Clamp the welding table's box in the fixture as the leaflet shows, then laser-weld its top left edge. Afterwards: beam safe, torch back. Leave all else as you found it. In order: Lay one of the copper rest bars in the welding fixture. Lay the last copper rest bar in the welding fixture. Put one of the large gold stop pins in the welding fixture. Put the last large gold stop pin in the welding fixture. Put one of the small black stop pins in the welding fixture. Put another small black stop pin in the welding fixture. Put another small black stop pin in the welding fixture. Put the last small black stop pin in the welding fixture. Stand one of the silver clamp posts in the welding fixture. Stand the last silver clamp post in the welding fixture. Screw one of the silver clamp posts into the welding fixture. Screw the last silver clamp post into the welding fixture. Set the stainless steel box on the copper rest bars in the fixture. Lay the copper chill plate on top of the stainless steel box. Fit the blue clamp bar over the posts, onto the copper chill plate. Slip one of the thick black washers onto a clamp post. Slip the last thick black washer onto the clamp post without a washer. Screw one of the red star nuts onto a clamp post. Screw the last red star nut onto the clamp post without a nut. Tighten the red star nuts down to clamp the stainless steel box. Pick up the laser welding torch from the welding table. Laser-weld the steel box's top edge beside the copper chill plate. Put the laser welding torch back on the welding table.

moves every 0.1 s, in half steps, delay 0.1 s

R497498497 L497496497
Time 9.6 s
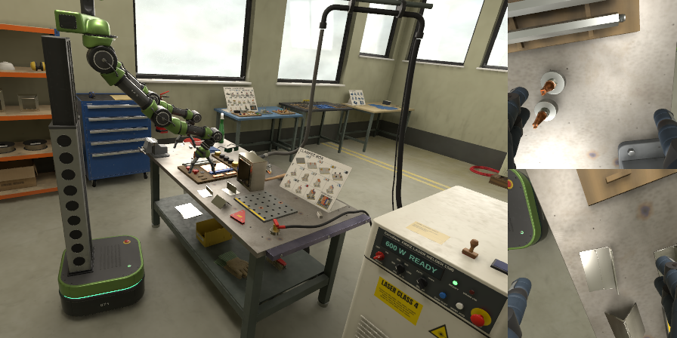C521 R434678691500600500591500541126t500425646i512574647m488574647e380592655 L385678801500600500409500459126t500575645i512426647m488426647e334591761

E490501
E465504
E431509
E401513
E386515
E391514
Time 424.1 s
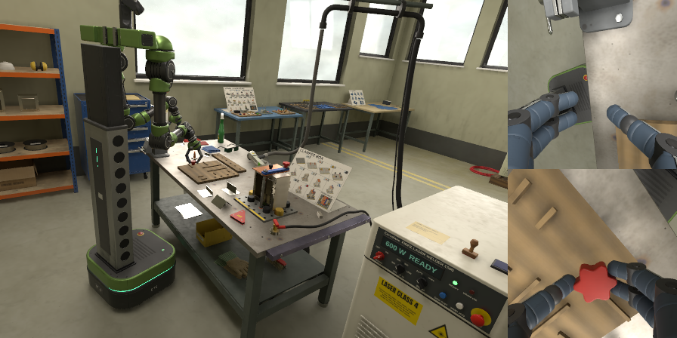C521 R415684747498600497400498503033t500475644i512524646m488526646e377629665 L359657799474596488587529541030t500524646i512477647m488477647e299628743

R619432407492536505500
R618434406494534506500
R617436403495532504500
R616436401496530502500
R616436401496526502500
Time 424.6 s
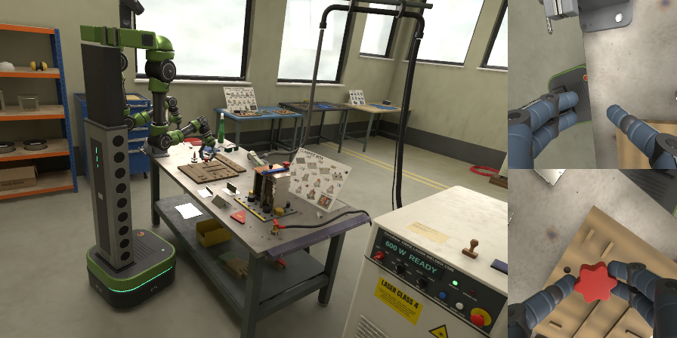C521 R440671727493600495404494528033t500475644i512524646m488526646e377629667 L359657799474596488587529541030t500524646i512477647m488477647e299628743

R616438401499524502500
R617440399499520502500
R618442399500516500500
R619444397499514497500
R620446398500512496500
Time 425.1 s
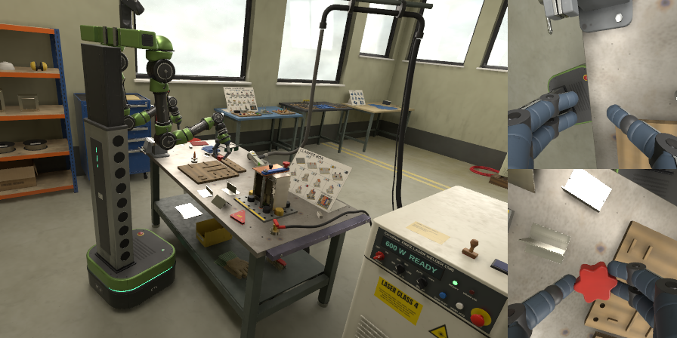C521 R465658707490599496410492542033t500475644i512524646m488526646e386628673 L359657799474596488587529541030t500524646i512477647m488477647e299628743

R620450398500510493500
R620452398500506493500
R620456398500504493500
R623458398500504493500
R623462398500504493500
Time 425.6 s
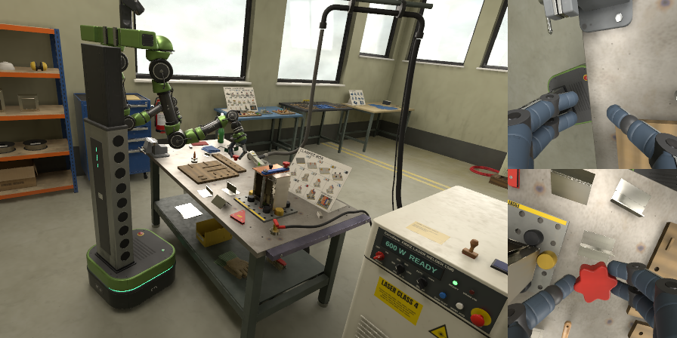C521 R490648686493600498412495547033t500475644i512524646m488526646e404625674 L359657799474596488587529541030t500524646i512477647m488477647e299628743

R623464398498504492500
R621468397500502493500
R619470393501504491500
R616474391503504492500
R606476394503504492500
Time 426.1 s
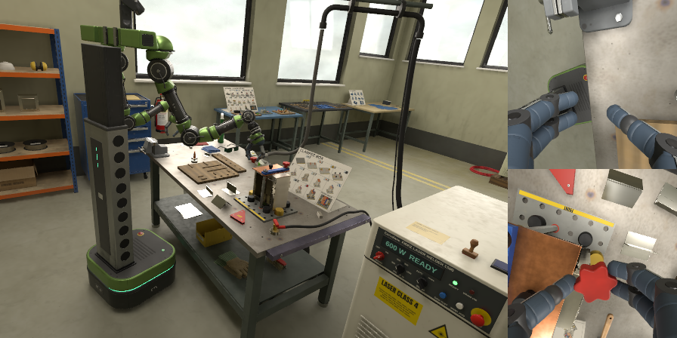C521 R516642664497600498413498550033t500475644i512524646m488526646e424617669 L359657799474596488587529541030t500524646i512477647m488477647e299628743

R594480403504504493500
R560486434
R529492464
hold
Rt500525491i500478492m500477492
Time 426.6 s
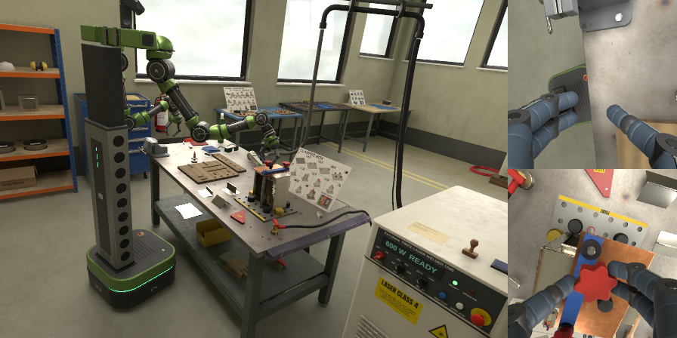C521 R531639649499600501414499552033t500475644i512524646m488526646e434610664 L359657798474596488587529541030t500524646i512477647m488477647e299628743

Rt500521493i500481493m500480493
hold
R497498501m500480494
hold
hold
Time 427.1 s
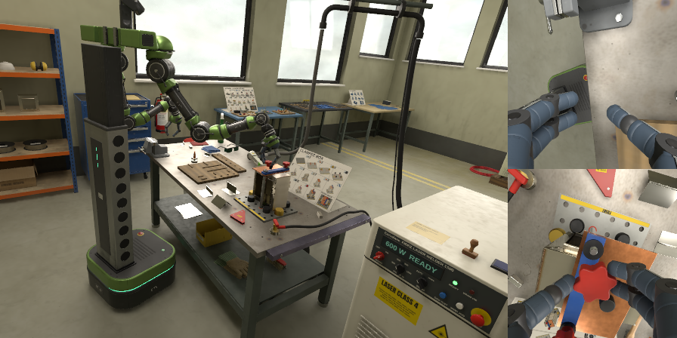C521 R531639649500600501414500552033t500474644i512524646m488525646e434610664 L359657798474596488587529541030t500524646i512477647m488477647e299628743

R494496501
hold
hold
hold
hold
R488500485
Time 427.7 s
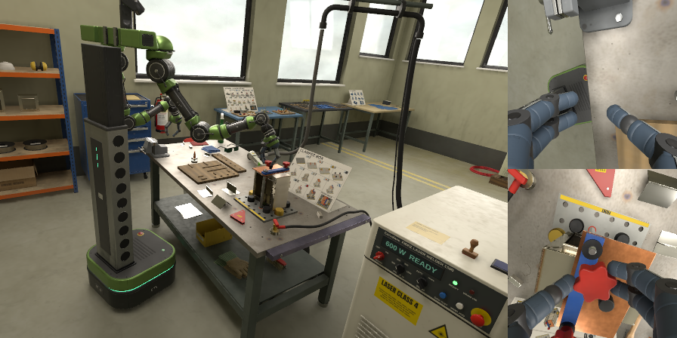C521 R531639649500600501414500552033t500474644i512524646m488525646e434611664 L359657799474596488587529541030t500524646i512477647m488477647e299628743

R482502472498502499500
R478508467
R483510475
R490512486499500502500
R493512496
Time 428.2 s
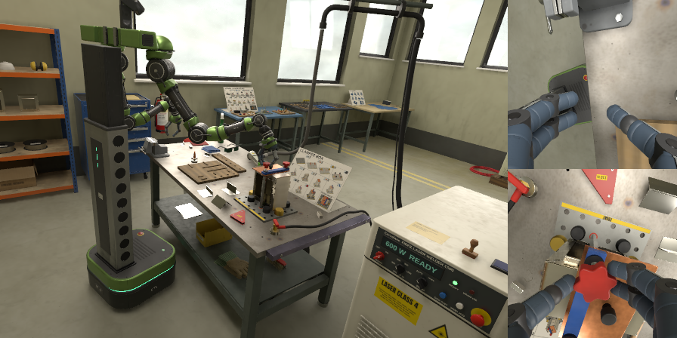C521 R528641644500600500415500552033t500474644i512524646m488525646e431612662 L359657798474596488587529541030t500524646i512477647m488477647e299628743

R497512498
R497510501
R497508501
hold
Rt500524492i500480493m500479493
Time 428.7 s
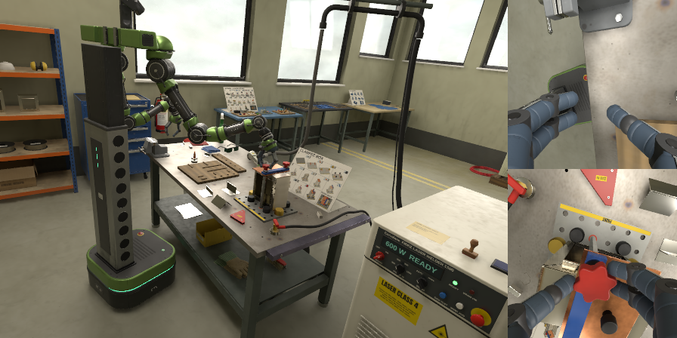C521 R528643644499600500415499552033t500474644i512524646m488525646e431612662 L359657799474596488587529541030t500524646i512477647m488477647e299628743

Rt500527490i500478492m500477492
Rt500530487i500476490m500474490
Rt500531486i500474490m500473490
R497498498499520497500
R497498498498558499500
R496498500498594499500
R496498500498614499500t500526490i500479492m500477492
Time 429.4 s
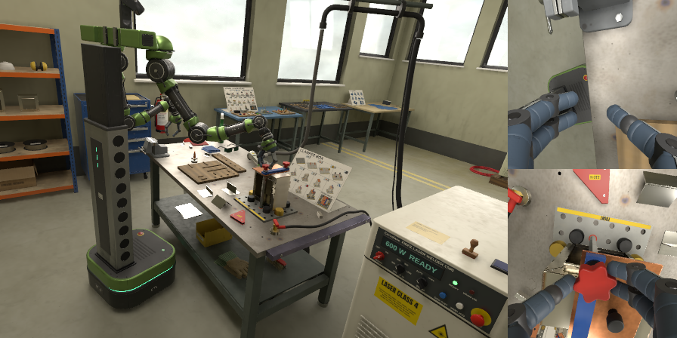C521 R528643644499600500431499572032t500475644i512523646m488525646e433611664 L359657798474596488587529541030t500524646i512477647m488477647e299628743

R496498500498620499500t500523492i500481493m500480493
R496498500498622499500t500527490i500478492m500477492
R496498500498622499500t500530488i500476491m500475491
R494498501498622499500t500531486i500475490m500473490
R494496501497602501500
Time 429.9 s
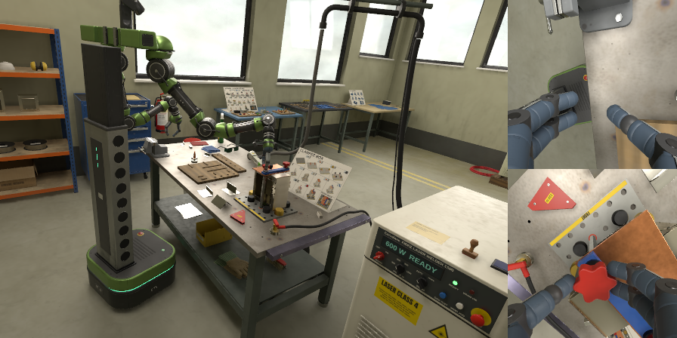C521 R527643644500600500511500599033t500475644i512523646m488525646e444602665 L359657799474596488587529541030t500524646i512477647m488477647e299628743

R496496500499564502500
hold
Rt500526490i500479492m500478492
Rt500525491m500478493
Rt500528488i500477491m500476491
Rt500523492i500481494m500480494
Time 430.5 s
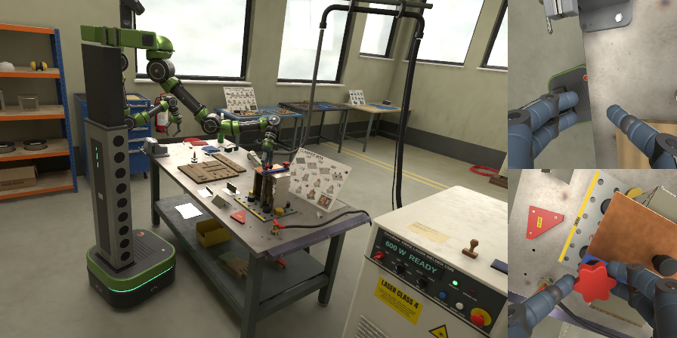C521 R527643645500600500538500592033t500474645i512523646m488525646e448598665 L359657799474596488587529541030t500524646i512477647m488477647e299628743

R500496504t500508498i500494499m500493499
R501496510t500499500i500501500m500501500
R505496515t500498500i500502500m500502500
R502496520500498500500t500498500i500504500m500504500
R485496531500484500500t500498500i500505500m500505500
R468496544500466500500t500495500i500509500m500508500
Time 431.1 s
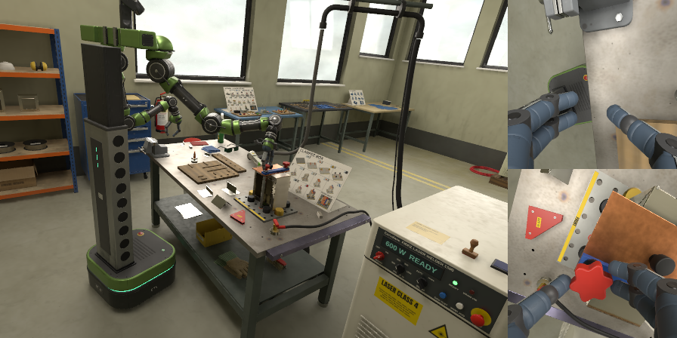C521 R528643646500600500538500593043t500467646i512526646m488528646e448598666 L359657798474596488587529541030t500524646i512477647m488477647e299628743

R463498555500452500500t500496499i500508500
R472498560500448500500
R491498556500446500500
R511498550500446500500
R532498532501446498500t500507500m500501500
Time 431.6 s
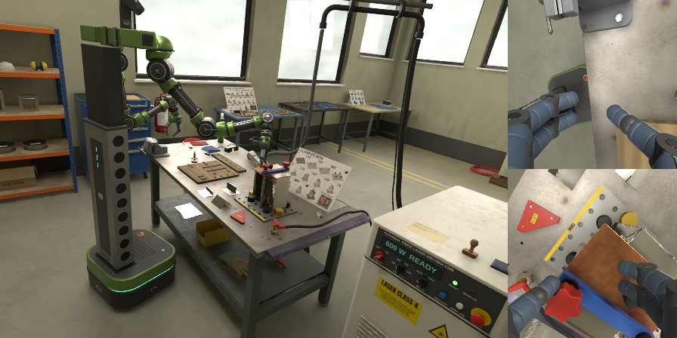C521 R522643656499600499507501600061t500456645i512535646m488535646e439606671 L359657798474596488587529541030t500524646i512477647m488477647e299628743

R550498515502442497500t500508500
R563500490500438496500t500507500
R544508464500440500500
R516506444500444500500t500496501
R489498434501444498500t500494501
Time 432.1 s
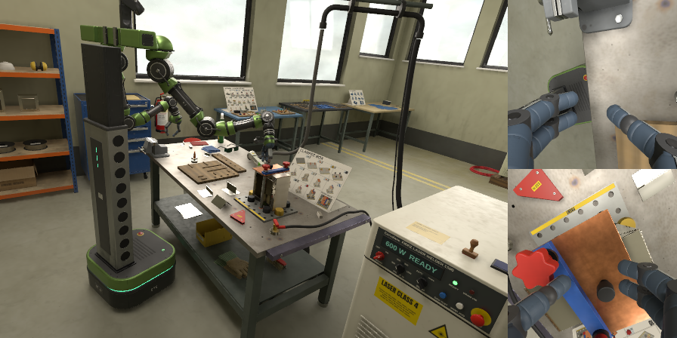C521 R531643658499600499469501595049t500469644i512535646m488535646e440606670 L360657799474596487586529541030t500524646i512477647m488477647e299628743

R463496434501446498500t500493501
R446494443501446498500t500494501
R436498460500448500500t500497501
R431500478500450500500
R437502503500464500500t500502500
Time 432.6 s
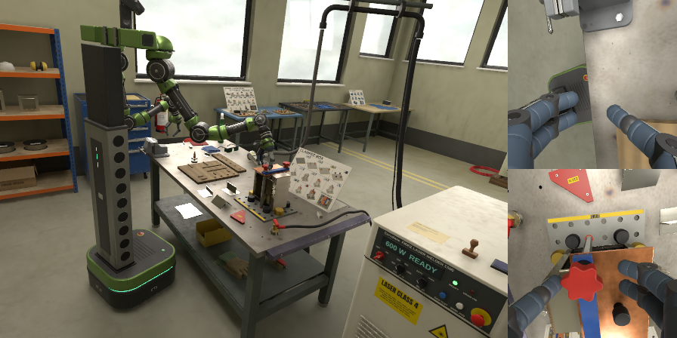C521 R523643646500600500435500576059t500459646i512535646m488535646e428615664 L359657798474596488587529541030t500524646i512477647m488477647e299628743

R448500526t500503500
R468498544
R487498555t500506499
R511498559t500507499
R534498559t500506499
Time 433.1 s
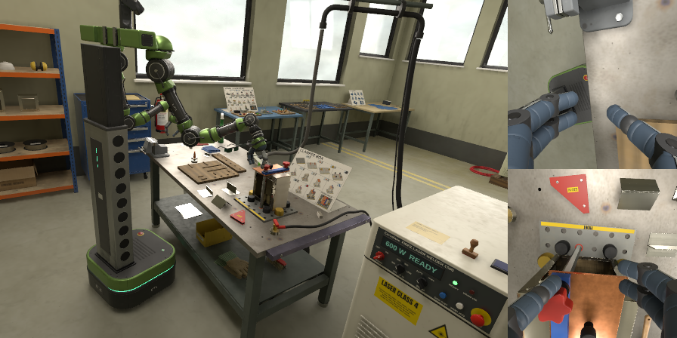C521 R514643650499600499428500569056t500462646i512535646m488535646e421618667 L359657798474596488587529541030t500524646i512477647m488477647e299628743

R553500540
R560504517
R555502487t500494501
R546500465t500493501
R526498448t500492501
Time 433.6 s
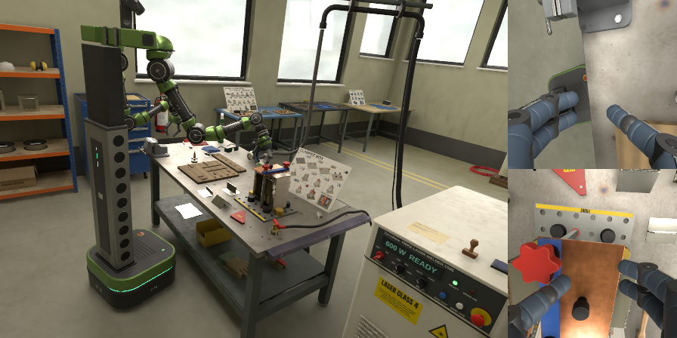C521 R525644657499600499426500567050t500468645i512535646m488535646e430613668 L359657799474596488586529541030t500524646i512477647m488477647e299628743

R508498442t500492500
R484498443t500493500
R467498451t500497500
R451498469
R445496489t500503500
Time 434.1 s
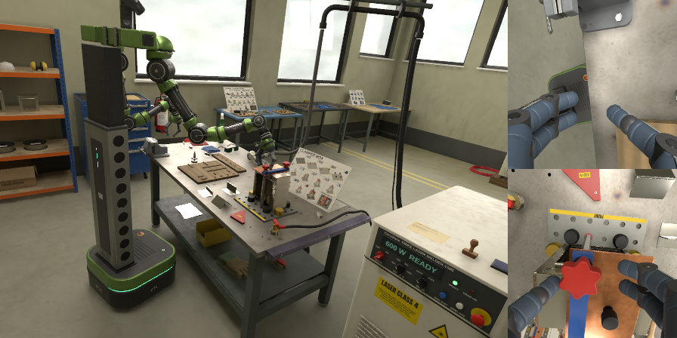C521 R524644646500600500426500567060t500458645i512535646m488535646e428614664 L359657798474596488587529541030t500524646i512477647m488477647e299628743

R446498511t500505500
R453498530t500506500
R469498546t500508500
R486498557t500508500
R511500559t500508499
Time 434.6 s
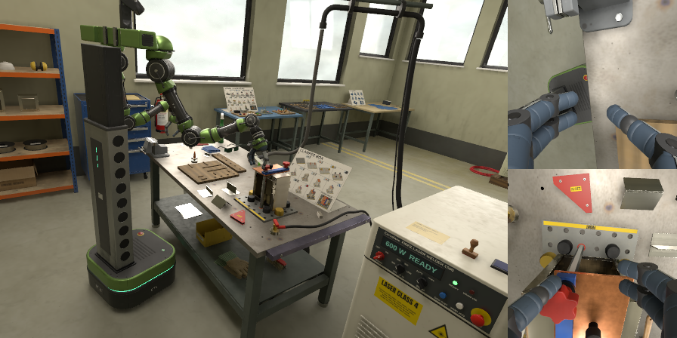C521 R515644648500600499427500568057t500461646i512535646m488535646e421618666 L359657798474596488587529541030t500524646i512477647m488477647e299628743

R534500554
R552502535t500499500
R558502513t500496501
R553500486t500494501
R543498466t500492501
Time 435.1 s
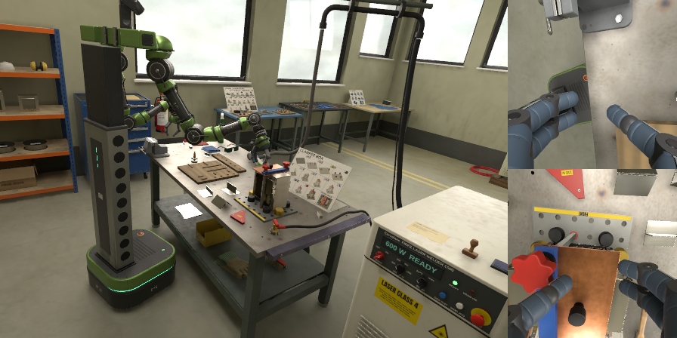C521 R522644658500600499426500568048t500470644i512535646m488535646e428615669 L359657799474596488587529541030t500524646i512477647m488477647e299628743

R526498450t500491501
R508498442t500491501
R485498441t500493501
R466498448t500497501
R450498466
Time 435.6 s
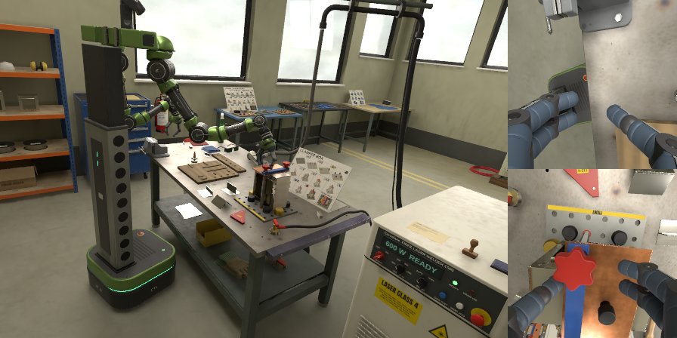C521 R526644648500600500426500567059t500459646i512535646m488535646e430614664 L360657798474596488587529541030t500524646i512477647m488477647e299628743

R444498488t500502500
R445498513t500504499
R455498531
R470500547t500506499
R488498556t500507499
